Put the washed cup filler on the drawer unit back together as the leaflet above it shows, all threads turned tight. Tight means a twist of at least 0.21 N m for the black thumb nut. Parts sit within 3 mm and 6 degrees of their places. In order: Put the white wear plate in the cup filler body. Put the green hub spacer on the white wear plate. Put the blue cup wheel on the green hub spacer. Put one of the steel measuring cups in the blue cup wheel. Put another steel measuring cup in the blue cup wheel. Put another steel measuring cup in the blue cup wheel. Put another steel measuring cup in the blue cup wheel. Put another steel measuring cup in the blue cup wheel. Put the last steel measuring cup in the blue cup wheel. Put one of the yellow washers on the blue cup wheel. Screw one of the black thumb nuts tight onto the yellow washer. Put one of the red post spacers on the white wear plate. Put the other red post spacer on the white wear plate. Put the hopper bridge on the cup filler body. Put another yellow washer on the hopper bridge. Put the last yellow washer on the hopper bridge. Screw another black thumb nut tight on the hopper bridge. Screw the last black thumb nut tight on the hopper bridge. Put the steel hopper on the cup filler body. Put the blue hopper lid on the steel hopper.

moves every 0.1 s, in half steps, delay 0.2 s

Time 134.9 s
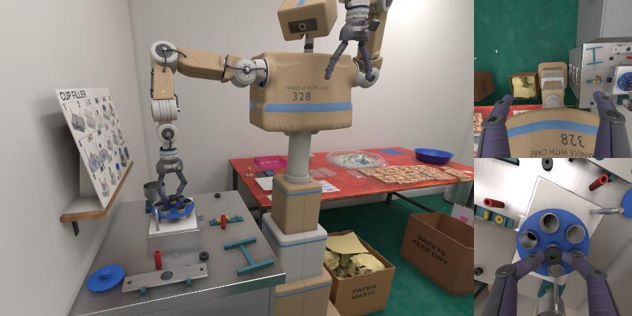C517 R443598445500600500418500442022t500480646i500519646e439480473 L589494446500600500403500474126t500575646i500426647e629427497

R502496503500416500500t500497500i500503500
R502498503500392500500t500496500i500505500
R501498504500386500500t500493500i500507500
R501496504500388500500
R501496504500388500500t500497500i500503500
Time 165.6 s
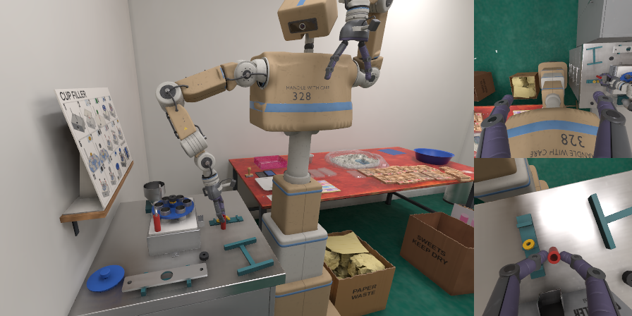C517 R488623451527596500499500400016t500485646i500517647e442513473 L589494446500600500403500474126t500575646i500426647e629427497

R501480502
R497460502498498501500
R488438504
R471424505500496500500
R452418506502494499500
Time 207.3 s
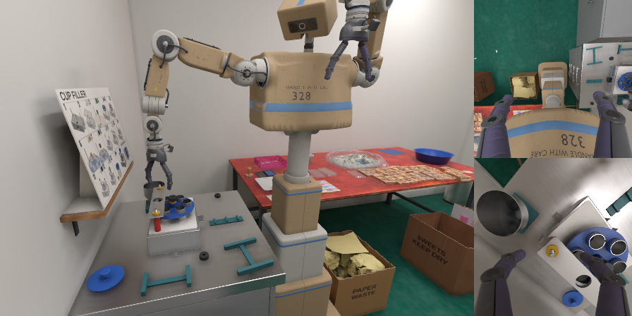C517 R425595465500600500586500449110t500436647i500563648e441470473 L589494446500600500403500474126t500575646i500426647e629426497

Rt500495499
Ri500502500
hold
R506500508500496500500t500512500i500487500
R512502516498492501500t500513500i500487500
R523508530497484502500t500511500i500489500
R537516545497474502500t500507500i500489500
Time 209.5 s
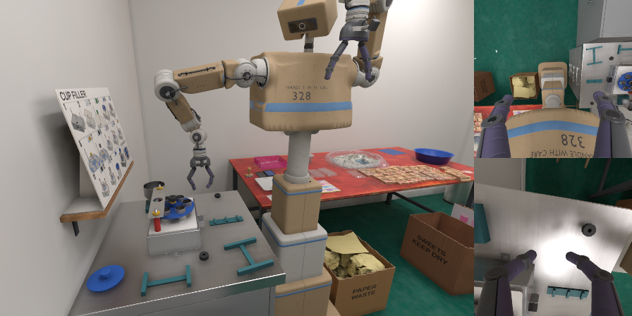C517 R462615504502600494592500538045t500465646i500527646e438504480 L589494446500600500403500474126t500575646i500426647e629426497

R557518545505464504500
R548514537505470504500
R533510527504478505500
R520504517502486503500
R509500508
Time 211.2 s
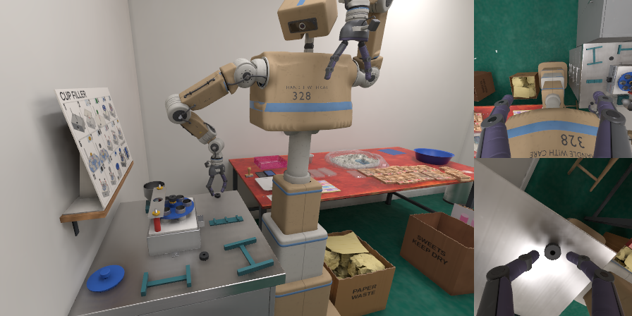C517 R478630517500600500571500570043t500469646i500529647e444525488 L589494446500600500403500474126t500575646i500426647e628426497

hold
hold
hold
Rt500504500i500495500
hold
Rt500504500i500495500
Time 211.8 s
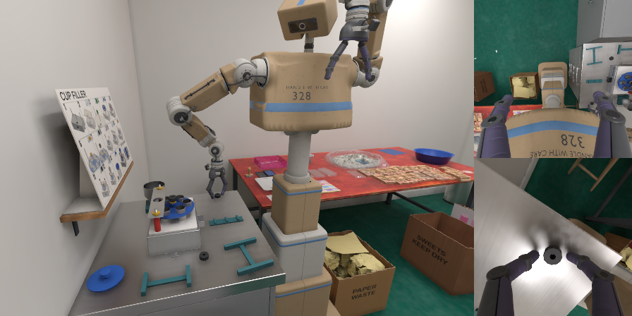C517 R478632517500600500572500570043t500469646i500529647e445526488 L589494446500600500403500474126t500575646i500426647e628426497

Rt500504500i500495500
Rt500504500i500495500
Rt500504500i500495500
Rt500504500i500495500
Rt500504500i500498500
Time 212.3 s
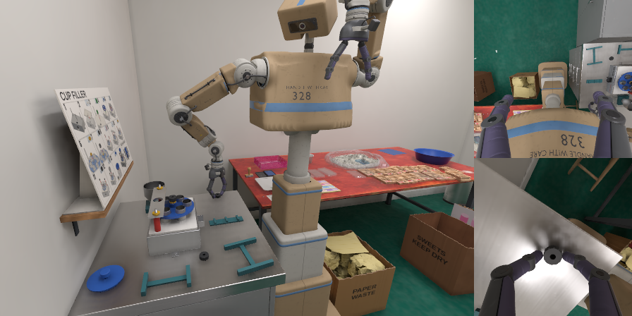C517 R478632517500600500572500570028t500477646i500522647e445526488 L589494446500600500403500474126t500575646i500426647e628426497

Rt500502500i500496499
Rt500504498i500491496
Rt500507497i500486495
hold
R502492503t500508497
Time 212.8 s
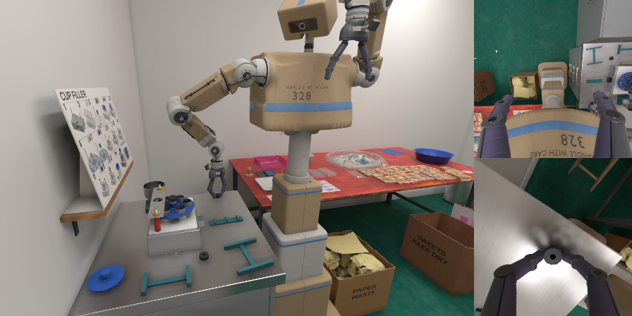C517 R478632517500600500572500570024t500478646i500519646e445526488 L589494446500600500403500474126t500575646i500426647e628426497

R501480502
R489472496499494498500
R472472483497482500500t500508498
R457472473496472498500
R448472464498466497500
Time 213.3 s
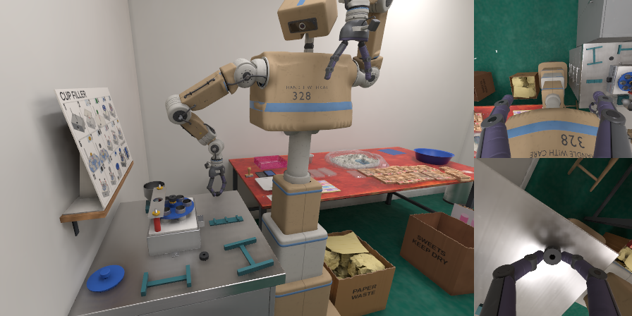C517 R477629516500600500570500571023t500478645i500519646e444524488 L589494446500600500403500474126t500575646i500426647e628426497

R444470459496462495500
R445468461496460495500
R447464463498460497500
R449462463499462496500
R449462463499462496500
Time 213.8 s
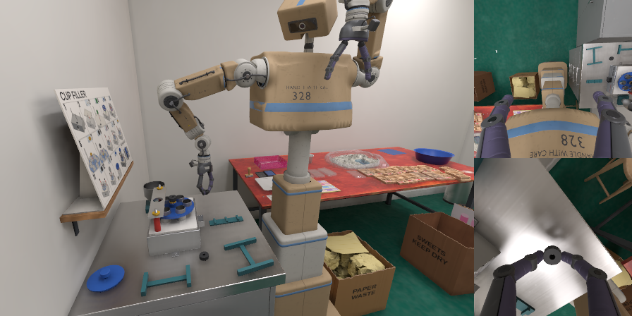C517 R462621506504600498542500591023t500478646i500519646e438506480 L589494446500600500403500474126t500575646i500426647e629426497

R452460463500460497500
R455460464499460498500
R457458460499462498500
R458458461500462500500
R460456460501462502500
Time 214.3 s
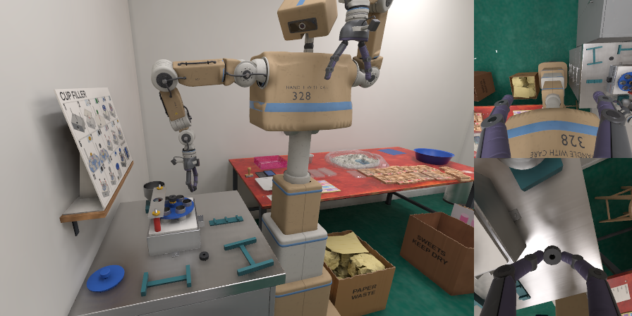C517 R450612496507600499508500600023t500478646i500519646e437488476 L589494446500600500403500474126t500575646i500426647e629426497

R464456459500462503500
R464454459498460501500
R464454459498460501500e512448499
R466454458500462503500e511454502
R467454457498462504500
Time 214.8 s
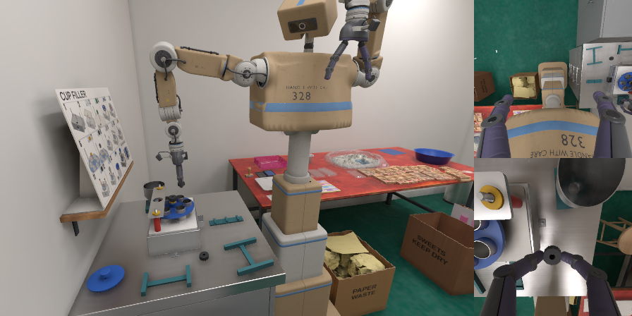C517 R440602486505600501477500597023t500478646i500519646e439476474 L589494446500600500403500474126t500575646i500426647e629426497

R466452455498460504500
R469454459498462504500
R469454459498464504500
R473460465497468502500
R482470473497476502500
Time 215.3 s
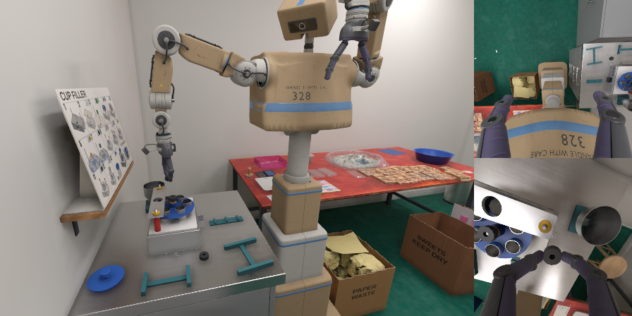C517 R431590474502600501444500583023t500478646i500519646e443465473 L589494446500600500403500474126t500575646i500426647e629426497

R489482486498486501500
hold
hold
hold
hold
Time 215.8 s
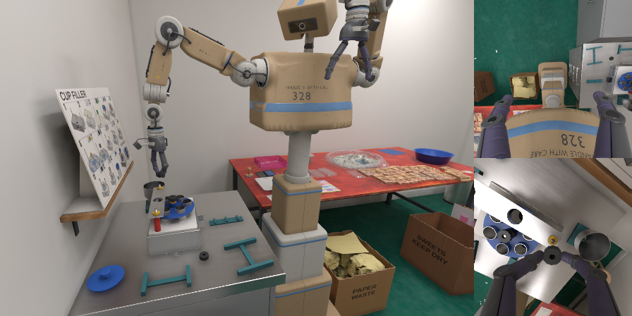C517 R426584467500600500430500571023t500478646i500519646e445460472 L589494446500600500403500474126t500575646i500426647e629426497

hold
hold
R502498503
Rt500509497i500489497
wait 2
R497506500
R494516495
R494522495498500501500
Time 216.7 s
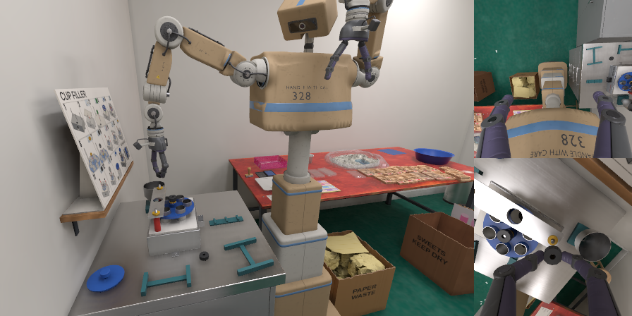C517 R426584467500600500430500572023t500479645i500519646e445460472 L589494446500600500403500474126t500575646i500426647e629426497

R499524498
R501522502
R502522503
R502518503
R502514503
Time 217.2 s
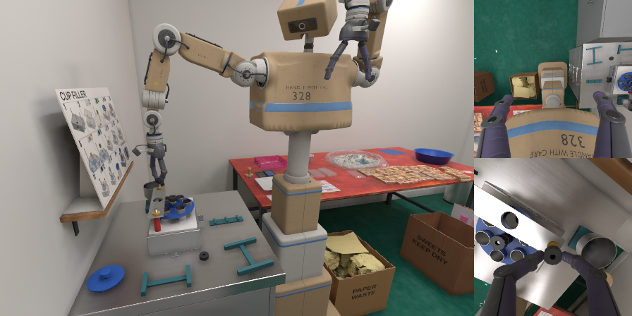C517 R425591466500600500430500572023t500479645i500519646e443466471 L589494446500600500403500474126t500575646i500426647e629426497

R502506503
hold
hold
R501500502500508500500t500509497i500486495
R501500502500522500500t500510497i500485495
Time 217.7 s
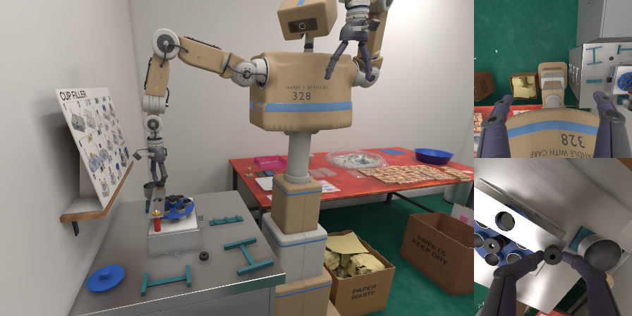C517 R425594466500600500430500572023t500479645i500519646e442469471 L589494446500600500403500474126t500575646i500426647e629426497

R501498502500558500500
R501498502500594500500
R501498502500612500500
R501498502500616500500
R501498502500616500500
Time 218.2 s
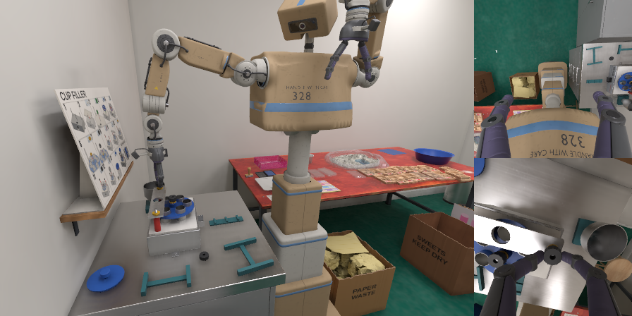C517 R425594466500600500461500592023t500479645i500519646e441469473 L589494446500600500403500474126t500575646i500426647e629426497

R500498503500618500500
R500498503498616501500
R500498503498614501500
R500498503500618500500
R501498504500618500500
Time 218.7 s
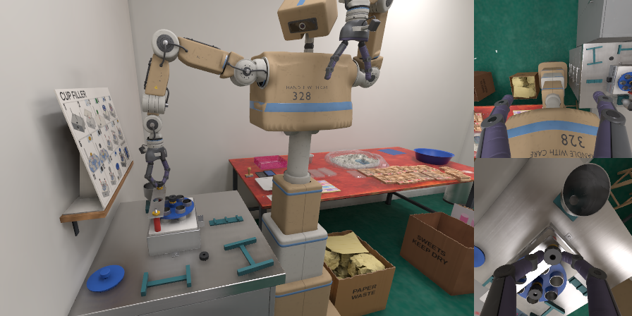C517 R425594466500600500559500581023t500479645i500519646e440470476 L589494446500600500403500474126t500575646i500426647e629426497

R501496504500614500500
R501496504500616500500
R501498504500616500500
R501498504500614500500
R501496504499612498500
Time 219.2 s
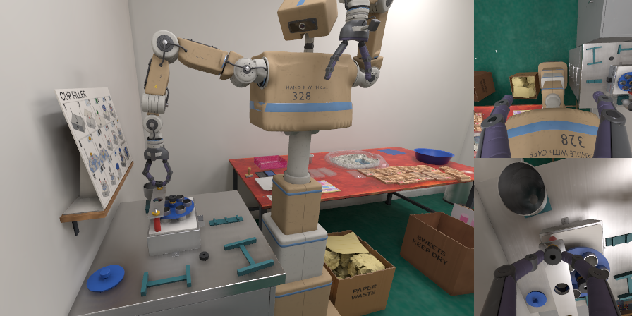C517 R425594466500600500599500489023t500479645i500519646e439470480 L589494446500600500403500474126t500575646i500426647e629426497

R501496504499616498500
R502496503500616500500
R502496503500616500500
R502496503500614500500
R502496503500614500500e495514519
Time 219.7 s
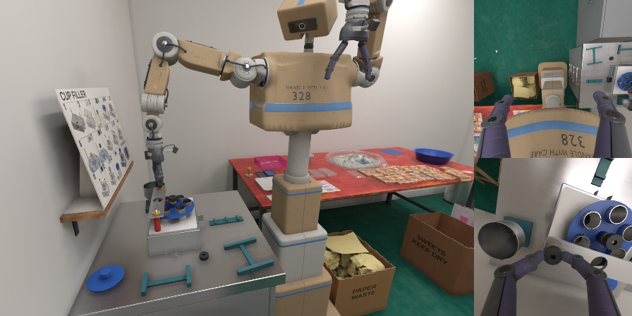C517 R425594466500600500542500409023t500480645i500519647e438471484 L589494446500600500403500474126t500575646i500426647e629426497

R502496503500612500500
R502496503499614498500
R502496503497614500500
R504496502500606500500
R504496502500568500500
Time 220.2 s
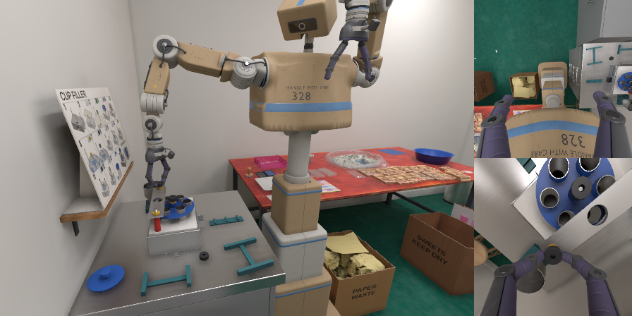C517 R425594466500600500444500417023t500480645i500519647e437473488 L589494446500600500403500474126t500575646i500426647e629426497

R503496500500528500500
hold
hold
R502496503500502500500t500507498i500488496
R502496503500498500500t500502499i500496499
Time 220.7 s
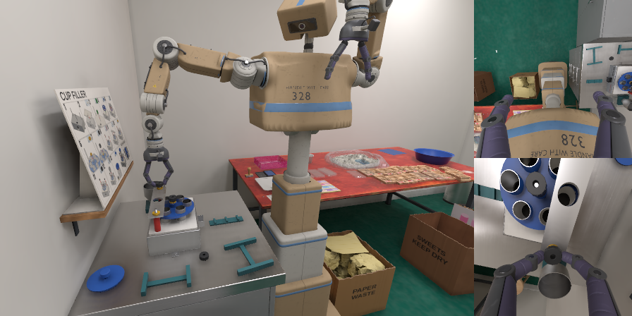C517 R425594466500600500410500456023t500480645i500519647e437474490 L589494446500600500403500474126t500575646i500426647e629426497

R502496503500460500500t500499500i500501500
R502496503500416500500t500497500i500503500
R502496503500392500500t500495500i500505500
R503496500500384500500t500493500i500507499
R501498502500386500500t500496500
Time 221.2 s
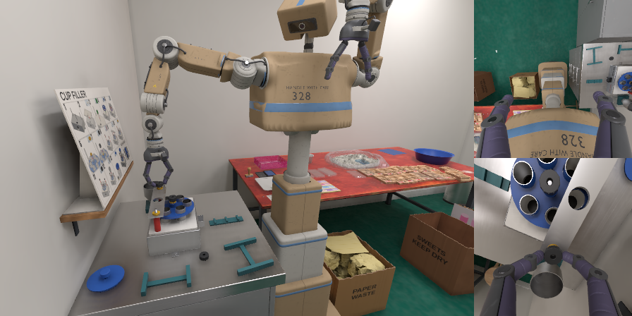C517 R425594466500600500426500433027t500478646i500522647e437473489 L589494446500600500403500474126t500575646i500426647e629426497

R501498502500388500500i500503500
R501496504500386500500
R502496503500388500500
R502496503498386501500
R501496502498386501500
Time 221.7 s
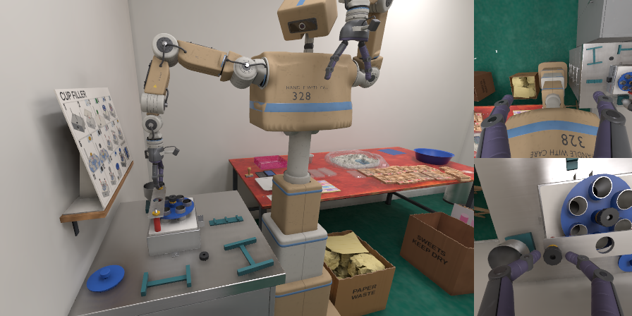C517 R425594466500600500520500402039t500472646i500528647e438471485 L589494446500600500403500474126t500575646i500426647e629426497

R500496503500388500500
R502498503500388500500
R502498503500384500500
R502496503500386500500
R501496504500386503500
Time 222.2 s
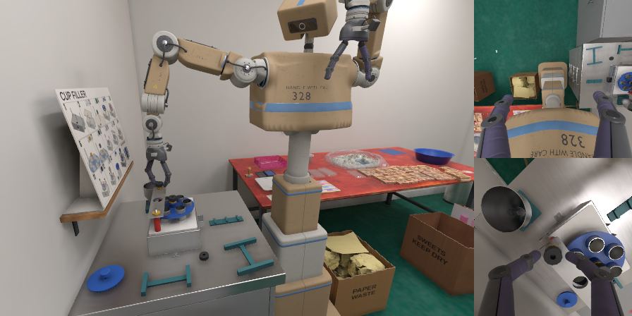C517 R425594466500600500594500466039t500472646i500528647e439470481 L589494446500600500403500474126t500575646i500426647e629426497

R501496502498386501500
R501496502500386500500
R502498503500388500500
R502498503500386500500
R502496503498386501500
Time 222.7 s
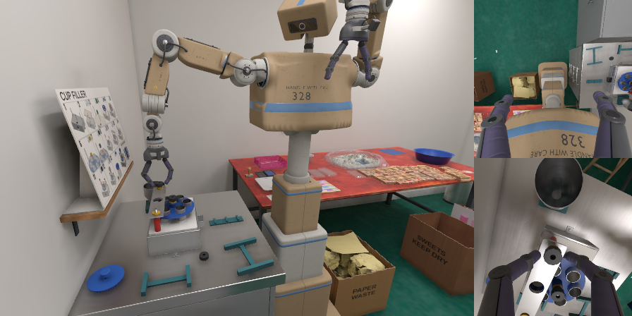C517 R425594466500600500577500563039t500472646i500528647e440469477 L589494446500600500403500474126t500575646i500426647e629426497

R501496504498384501500
R502496503500386500500
R501496502500388500500
R501496502498388501500
R502498503498388501500e501506492
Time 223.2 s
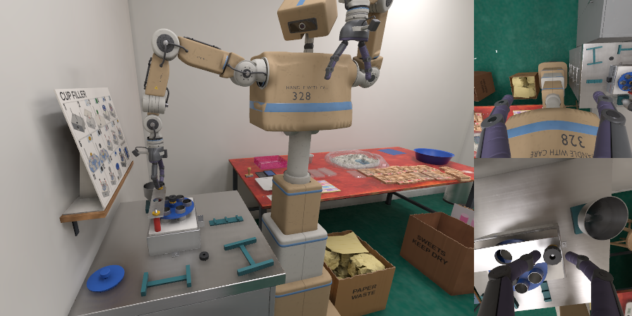C517 R425594466500600500485500599039t500472646i500528647e441469473 L589494446500600500403500474126t500575646i500426647e629426497

R502498503500386500500
R502498503500386500500
R501496504500392500500
R501496502500430500500
R501496502500474500500
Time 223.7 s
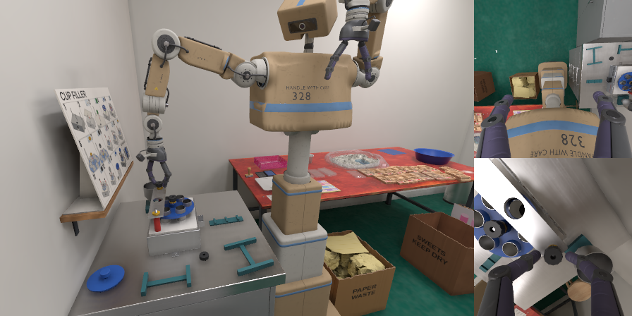C517 R425594466500600500408500540039t500472646i500528647e442469469 L589494446500600500403500474126t500575646i500426647e629426497

hold
Rt500504500i500495500
hold
Rt500504500i500495500
Rt500504500i500495500
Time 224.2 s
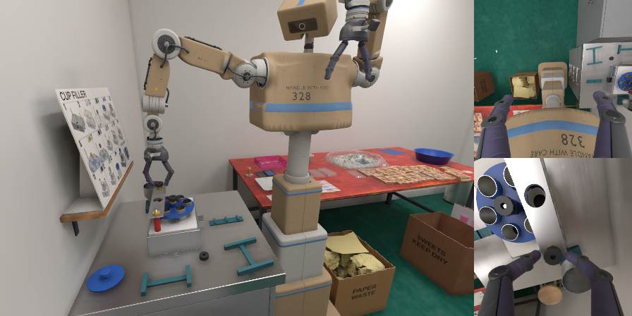C517 R425594466500600500400500510038t500473646i500527647e443469468 L589494446500600500403500474126t500575646i500426647e629426497

Rt500504500i500495500
Rt500504500i500495500
Rt500501500i500496499
Rt500506498i500489496
Rt500511496i500482493
Rt500512495i500480492
R502496503498506501500t500513495
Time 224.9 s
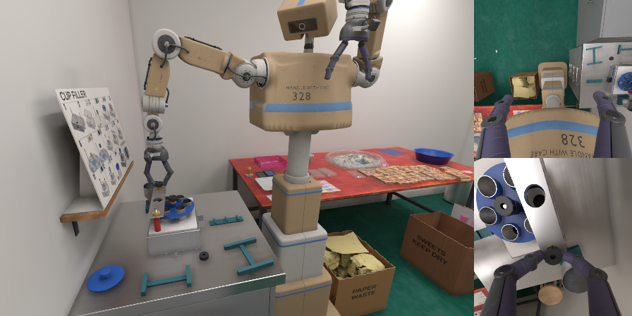C517 R425594466500600500400500510025t500479646i500520647e443469468 L589494446500600500403500474126t500575646i500426647e629426497

R502496503498544501500
R502496503500586500500t500512496
R502496503500608500500
R502496503500614500500
R502496503500614500500
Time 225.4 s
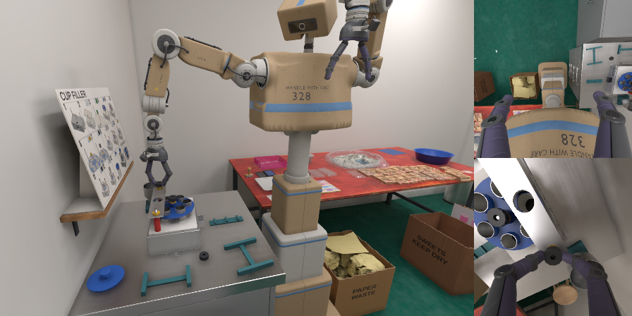C517 R425594466500600500412500548023t500480645i500520646e442469470 L589494446500600500403500474126t500575646i500426647e629426497

R502496503500614500500
R502496503500616500500
R502496503500616500500
R502496503500614500500
R502496503500614500500
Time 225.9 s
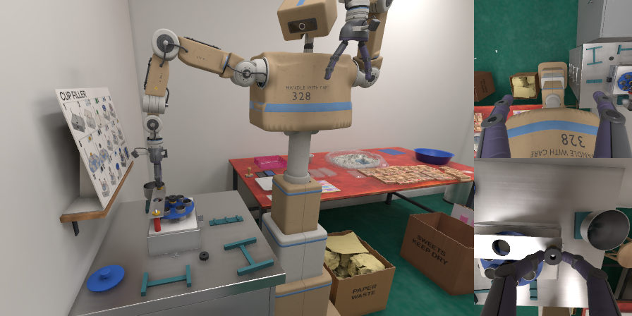C517 R425594466500600500496500600023t500480645i500519646e441469474 L589494446500600500403500474126t500575646i500426647e629426497

R502496503500612500500
R502496503500612500500
R502496503500614500500
R502496503500612500500
R502496503500614500500
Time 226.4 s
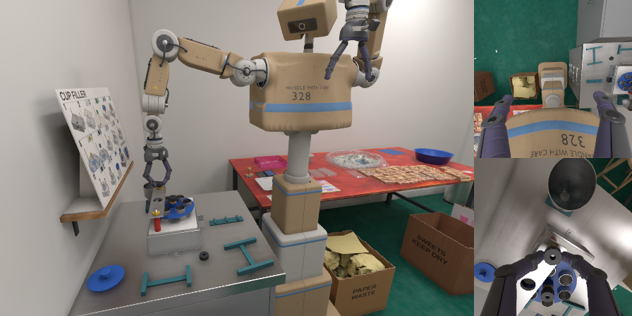C517 R425594466500600500583500556023t500480645i500519646e440470478 L589494446500600500403500474126t500575646i500426647e629426497

R501496502500614500500
R502496503500614500500
R502496503500614500500
R501496504500616500500
R501496504500614500500
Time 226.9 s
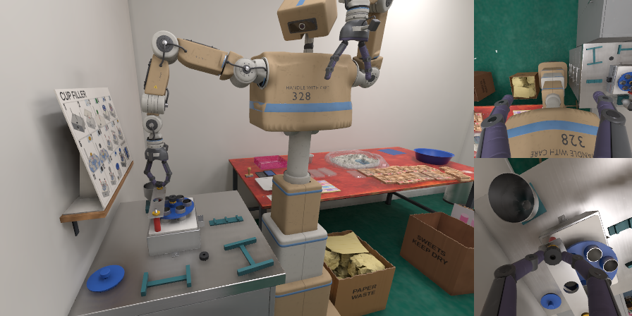C517 R425594466500600500591500458023t500480645i500519646e439470481 L589494446500600500403500474126t500575646i500426647e629426497

R501496504498616501500e494510519
R502496503498616501500
R502496503499614498500
R501496504499614498500
R502496503500612500500
